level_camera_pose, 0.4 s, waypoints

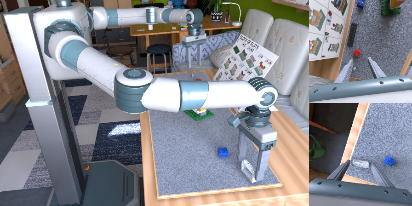R 265 579 634, 0 100 0, -28 0 96, 84. L 191 502 1392, 0 100 0, -88 0 -47, 59. Base. Camera 630, -3 47 88, 100 6 0
R566645409500600500472500596084 L548625598500600500412500453059 B500500500

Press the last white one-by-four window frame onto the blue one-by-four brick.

R566645409500600500472500596039 L548625598500600499412500453059
